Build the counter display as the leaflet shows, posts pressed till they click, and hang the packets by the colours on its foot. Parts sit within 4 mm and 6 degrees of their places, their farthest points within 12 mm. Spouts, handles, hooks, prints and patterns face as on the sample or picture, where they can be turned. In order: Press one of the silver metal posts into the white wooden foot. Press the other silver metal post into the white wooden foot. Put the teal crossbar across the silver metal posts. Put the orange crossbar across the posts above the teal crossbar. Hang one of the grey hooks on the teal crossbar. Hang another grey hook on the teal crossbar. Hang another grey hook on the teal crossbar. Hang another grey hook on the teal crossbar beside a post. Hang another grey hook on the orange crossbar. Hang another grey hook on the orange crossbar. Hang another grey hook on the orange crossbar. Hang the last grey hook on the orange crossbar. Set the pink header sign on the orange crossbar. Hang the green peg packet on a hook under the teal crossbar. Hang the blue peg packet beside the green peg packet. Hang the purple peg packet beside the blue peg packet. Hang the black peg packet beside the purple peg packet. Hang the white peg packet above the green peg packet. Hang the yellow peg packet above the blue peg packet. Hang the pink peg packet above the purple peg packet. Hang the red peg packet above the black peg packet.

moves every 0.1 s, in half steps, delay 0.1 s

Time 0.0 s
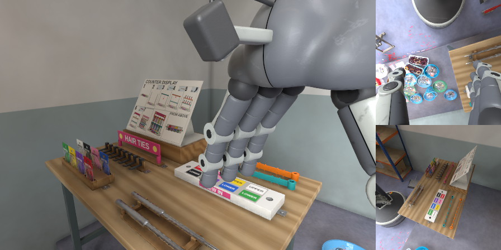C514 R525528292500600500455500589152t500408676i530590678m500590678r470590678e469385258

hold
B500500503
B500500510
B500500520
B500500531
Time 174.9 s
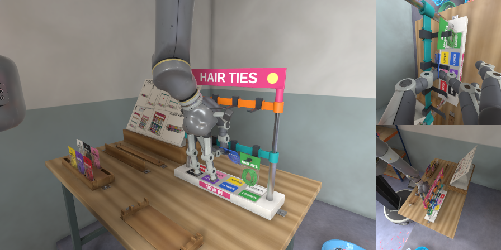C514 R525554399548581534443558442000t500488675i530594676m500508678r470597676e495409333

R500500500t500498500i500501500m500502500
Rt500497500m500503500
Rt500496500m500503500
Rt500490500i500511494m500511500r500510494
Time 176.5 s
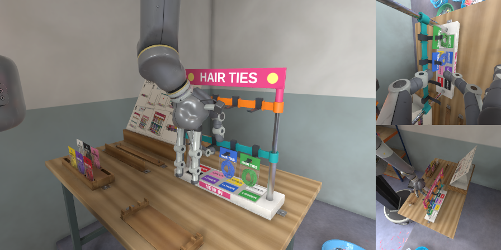C514 R518547390548581535440559445023t500476676i530625657m500521678r470625657e492401326

R507506479518526514500
R512508483518528516500
R514506488518528514500
R513508490518528514500
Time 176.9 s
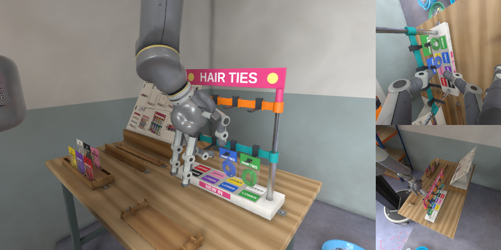C514 R519549386546581536425557468023t500476676i530625657m500521678r470625657e498404318

R515506490518526514500
R516506488520526515500e530526449
R514506488520528515500e531528447
R514506488518528514500e526528451
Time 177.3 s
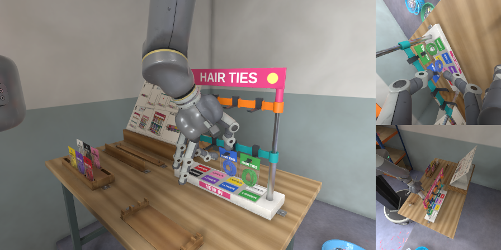C514 R523550383545581538414551494023t500476676i530625657m500521678r470625657e504410308

R515506490519526512500e524528453
R515506490519526512500
R514506488520528515500
R514506488520528515500e523538440
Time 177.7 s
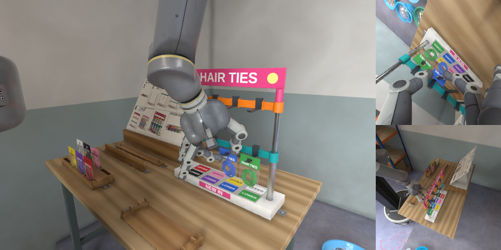C514 R526551381545580540411541519023t500476676i530625657m500521678r470625657e509416297

R514508488518526514500e525550430
R514508488518526514500e523560424
R516506488519526512500e522568420
R515506490521526513500e518576418
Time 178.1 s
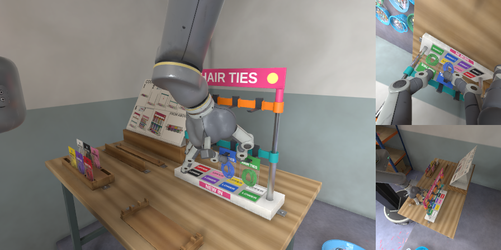C514 R529553378545579542414527542023t500476676i530625657m500521678r470625657e514428282

R513506490520528515500e513588413
R513506490518528514500e506608402
R515506490519526512500e497620407
R517506494519524512500e491606426
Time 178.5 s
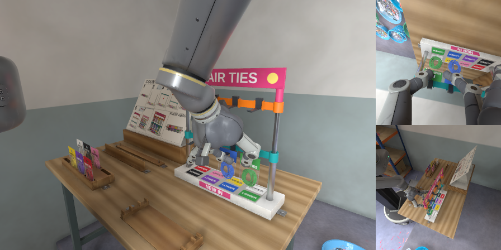C514 R533554376546577544423510563023t500476676i530625657m500521678r470625657e515450262

R519504506513516508500e496562469
R522504519506508503500e504530500
R519502523e508510517
R512500516
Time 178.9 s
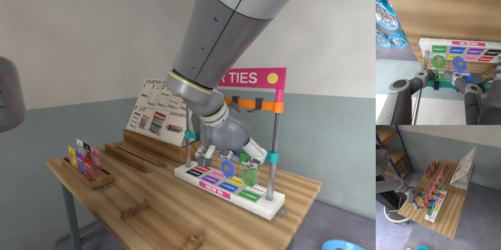C514 R537555379546577545428503569023t500476676i530625657m500521678r470625657e515459259

R509498507
R503500504
R503500506
R503500504
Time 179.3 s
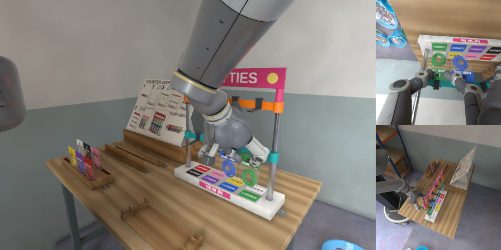C514 R538555380546577545428503569023t500476676i530625657m500521678r470625657e516459261

R504498502
hold
hold
hold
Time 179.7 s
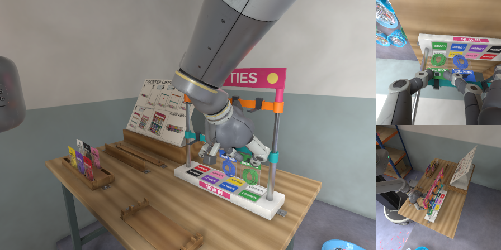C514 R539555381546577545428503569023t500476676i530625657m500521678r470625657e516459261

hold
hold
hold
R498500498
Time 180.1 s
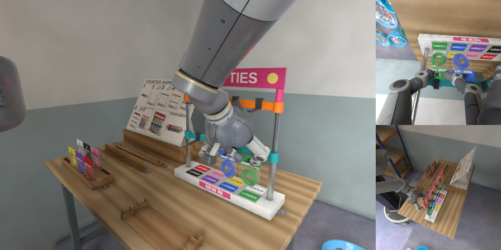C514 R539555381546577545428503569023t500476676i530625657m500521678r470625657e516459261

R487500488498500502500
R474500479495500505500
R459500489495500505500
R449498508495500505500e507494521
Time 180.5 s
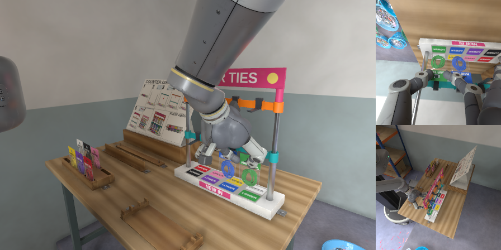C514 R534555378544579543428503569023t500476676i530625657m500521678r470625657e515456261

R442498533493500505500e518500553
R443500551
R467500552496500503500
R495498542
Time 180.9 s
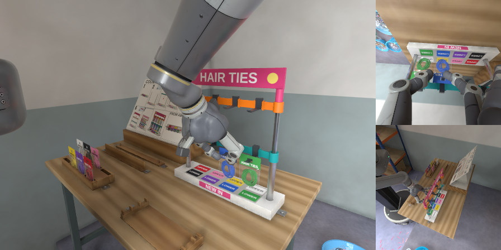C514 R523555387542582540428503569023t500476676i530625657m500522678r470625657e519456273

R511498528
R514500520
R513500512
R507500507
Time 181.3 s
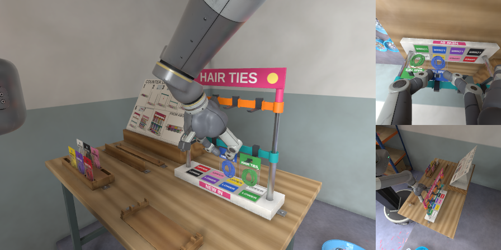C514 R525555392541582540428503569023t500476676i530625657m500522678r470625657e521456278

R505500505
R503500504
R503500504
R503500504
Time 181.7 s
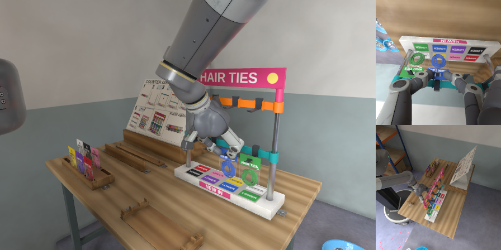C514 R526555393541582540428503569023t500476676i530625657m500522678r470625657e521456279

hold
hold
hold
hold
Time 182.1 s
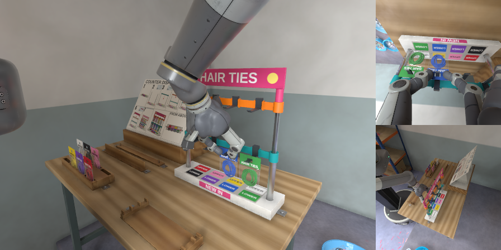C514 R527555393541582540427503569023t500476676i530625657m500522678r470625657e521456279

hold
hold
R491498489t500501500m500497499
R478498479t500506498i500496504m500490497r500496504e498500482
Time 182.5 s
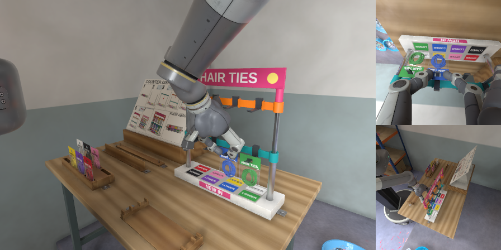C514 R526555392541582540428503569022t500476676i530625657m500521678r470625657e521456278

R467494476t500501500i500499500m500498500r500499500e496504479
R460488483502498502500t500505499i500497503m500494498r500497502e496494485
R453472508503496506500t500501501i500501499m500503502r500502498e498486500
R447456534503494510500t500502499i500503497m500497499r500501499e502482518
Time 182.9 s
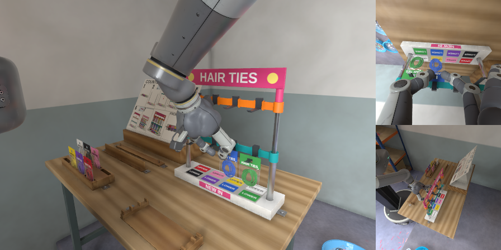C514 R517551390539582542426500568012t500480675i530621660m500515677r470622659e520455275

R454468547503494510500t500500501i500504496m500503502r500502498e507494529
R470488547503494508500i500504496m500502501r500501499e506508535
R488508535e507516527
R502518520
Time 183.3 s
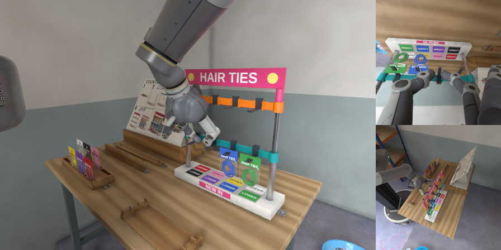C514 R510548399532584544424495565015t500480676i530621660m500518678r470624657e521456282

R505512509
hold
R500500498
hold
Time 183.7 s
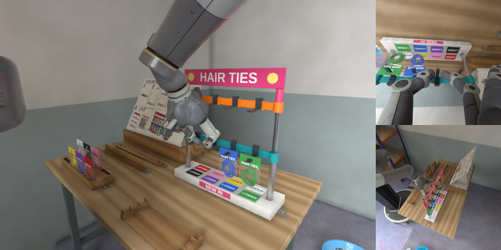C514 R511549400532584545424495565015t500480676i530621660m500518678r470625657e522457283

R500502500
R503508504
R505514509
R507520511
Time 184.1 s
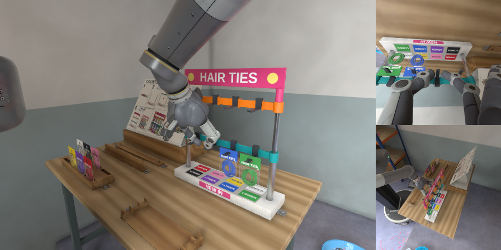C514 R511551401532584545424495565015t500480676i530621660m500518678r470625657e522458284

R509520511
R509518511
R507514509
R503508504
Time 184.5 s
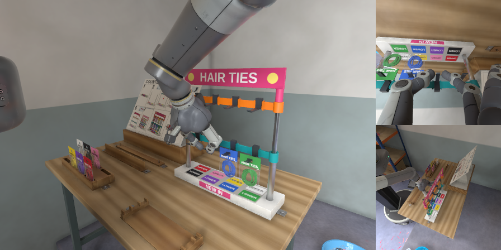C514 R513555403532584544424495565015t500480676i530621660m500518678r470624657e522461286

hold
hold
Rt500504500i500503497m500496500
Rt500505500m500495500
Rt500505500m500495500
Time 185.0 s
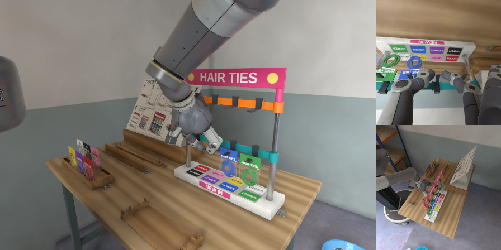C514 R513556403532584545424495565012t500481676i530621660m500516678r470625657e522461286

Rt500505500m500495500
Rt500502499m500496498
Rt500505498i500502498m500491496r500497503
Rt500508496i500497502m500486493r500494505
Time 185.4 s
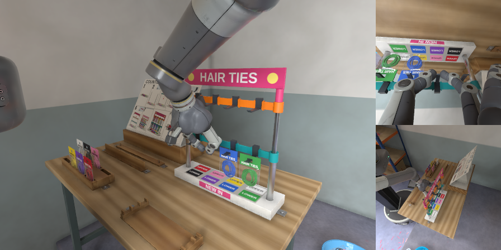C514 R513555403532584545424495565006t500484676i530620661m500513678r470624657e522461286

Rt500509496i500494505m500486494r500493506
R500500500500500502500t500510496i500494505m500486494r500492506
R500500500498500504500i500496503r500492506
R500498500495500505500i500496503r500492506
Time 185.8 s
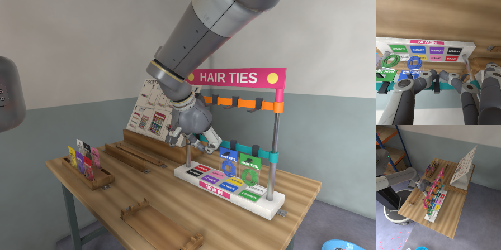C514 R513555403531584544424494565005t500485676i530612667m500513678r470615664e522461286

R500496500493500505500r500492505
R498496500493500505500i500497502r500492505e501490506
R498494500493500507500r500492505
R498496500493500505500r500492505
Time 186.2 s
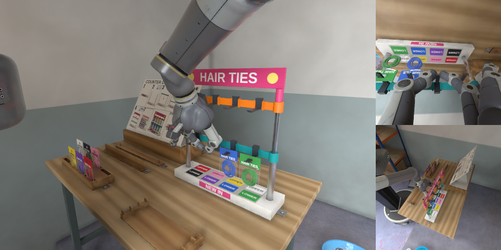C514 R513555403527588540424494565005t500485676i530608670m500513678r470606671e522458288

R500498500496500503500r500492504
Ri500499500r500493504
hold
Ri500498501r500496502
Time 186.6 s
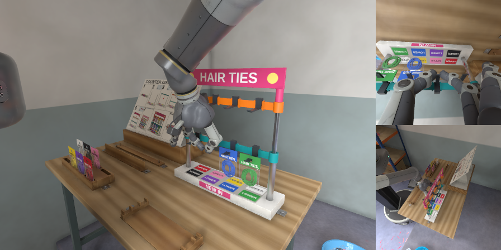C514 R513554403526589538424494565005t500485676i530606671m500513678r470597675e522457289

Rt500507497i500498502m500489496r500498501
Rt500502499i500499501m500496499r500501499
Rt500499500i500501500m500501500
Rt500498500i500501499m500502500r500502499
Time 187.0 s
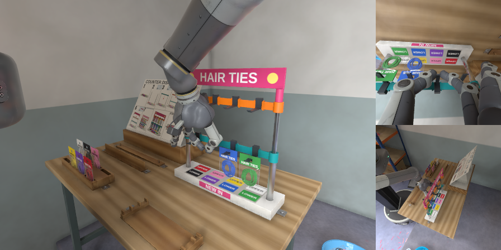C514 R513554403526589538424494565007t500484676i530606672m500514678r470596676e522457289

Rt500497500m500503500
Rt500497500
hold
Ri500509494m500502500r500513493
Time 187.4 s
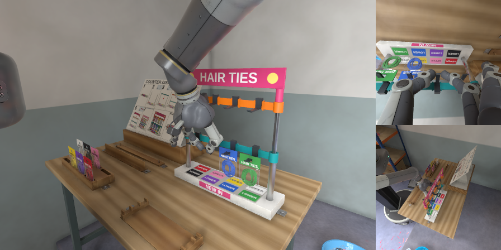C514 R513554403526589538424494565012t500481676i530606671m500516678r470598675e522457289

R498498498t500499500i500513491r500517490
R495486493i500512491r500519487
R492470487t500499500i500509493r500514490e496484483
R482460486498498500500r500511492e496476481
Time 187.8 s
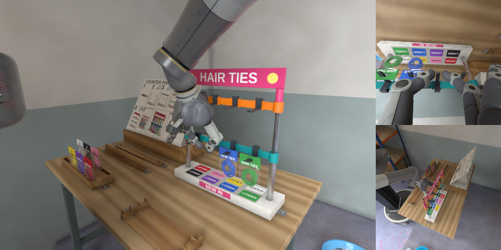C514 R512551402526589538424494565015t500480676i530618663m500518678r470618663e522455287

R469460488498494500500i500505496
R445474503492482501500i500505496r500503497
R421492517488470501500e498474550
R410500525486466500500r500503497e500482564
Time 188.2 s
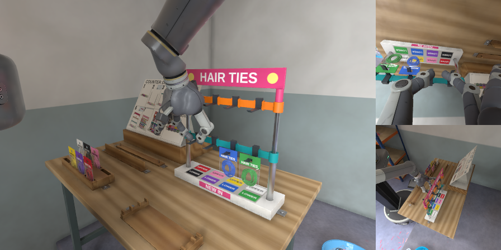C514 R500546402521591537416497555015t500480676i530623659m500518678r470622660e521449291

R408500525486466502500i500502498r500504496e497484570
R408498525486466502500e495482576
R408500525486464502500e490488579
R408498527486464502500i500503497e488490579
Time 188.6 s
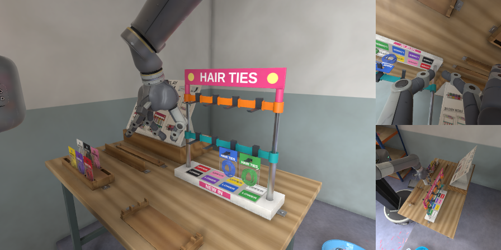C514 R480546407511595531405501531015t500480676i530622659m500518678r470622660e520445307

R408498525486466502500e484492583
R408500525486466502500e479494586
R408500525486466502500e475500588
R408500525486466502500e471500587
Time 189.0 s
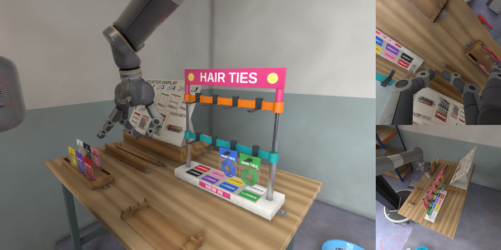C514 R459546413503598522400502504015t500480676i530622659m500518678r470622660e516444326

R408500525486464502500e465500588
R408500527486464502500e461502586
R408500527486466502500e455506587
R408500525486466502500e449504584
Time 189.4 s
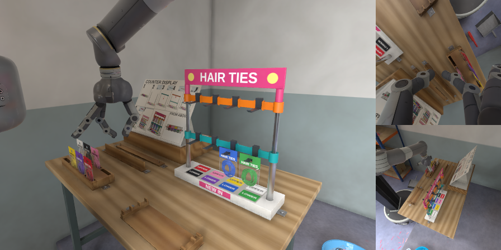C514 R439546418498599511403500477015t500480676i530622659m500518678r470622660e507444346

R408500525486466502500e443506584
R408500525486466500500e437510583
R408500527486466500500e434512579
R406500527488466503500e426512576
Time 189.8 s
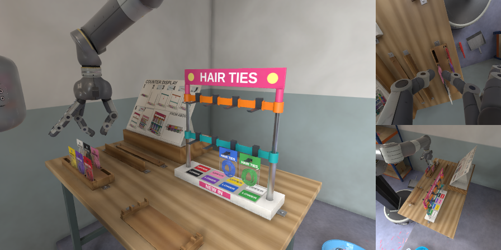C514 R418546424496600498412496453015t500480676i530622659m500518678r470622660e493446365

R408502525488466503500e423514571
R419518522488466503500
R435540518488468503500
R465556510490476501500
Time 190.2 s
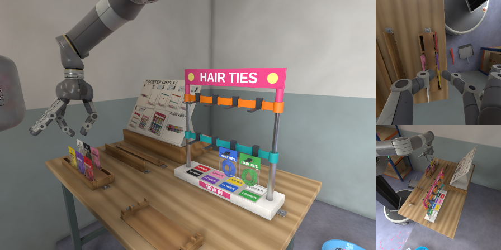C514 R400550428496599487427488432015t500480676i530622659m500518678r470622660e476450379

R489562505496486500500e475538521
R500556500500494502500e495542509
R502548498
R502540500
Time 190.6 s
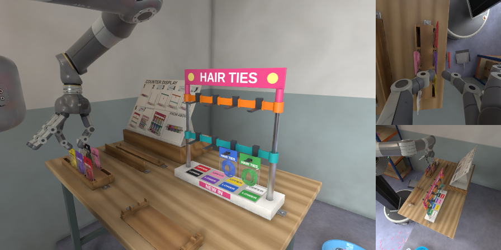C514 R399562429497599484432486428015t500480676i530622659m500518678r470622660e473458382

R500532500
R500518500
hold
hold
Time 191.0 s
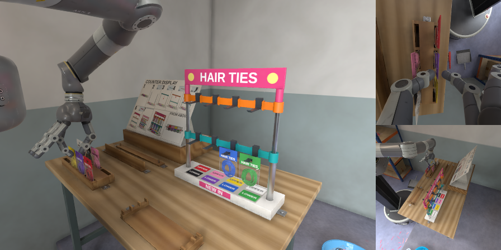C514 R399567429497599484432486428015t500480676i530622659m500518678r470622660e472460383

hold
Rt500505500i500502498m500495500r500503497
hold
Rt500505500m500495500
Rt500505500i500503497m500494500
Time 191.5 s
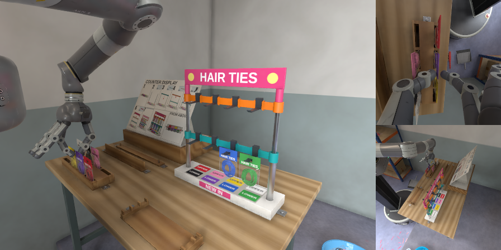C514 R399567429497599484432486428007t500484676i530621660m500514678r470621660e472460383

Rt500505500m500495500
Rt500505500m500494500
R500490500t500503500m500499500
R500476500t500504498i500503497m500493496r500503497
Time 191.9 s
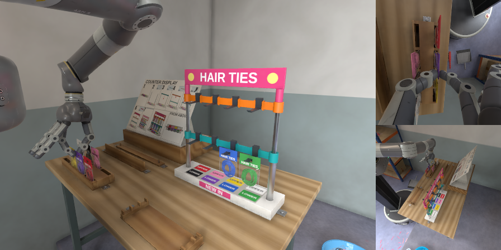C514 R399566429497599484432486428000t500487676i530621661m500510679r470621661e473460383

R500460500t500508496i500499501m500486493r500499501e502478496
R500446500t500510495i500495504m500482491r500495504e505474495
R500430500t500510495i500493505r500493506e505464493
R500414500t500510495i500492506r500492506e501446490
